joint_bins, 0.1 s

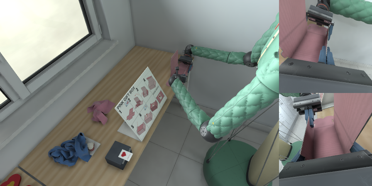R joints 9 19 2 75 -99 95 -99, 675 -309 781, -2 89 -45, 100 2 1, 110. L joints 18 11 -49 82 81 -48 112, 624 -218 801, -1 -91 -41, -100 -2 7, 1. Torso joints 907. Base. Camera 241 924 1802, 43 -57 -70, -85 -52 -10

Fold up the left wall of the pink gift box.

127 128 128 128 128 127 127 255 127 128 128 129 128 128 128 1 128 128 128 128
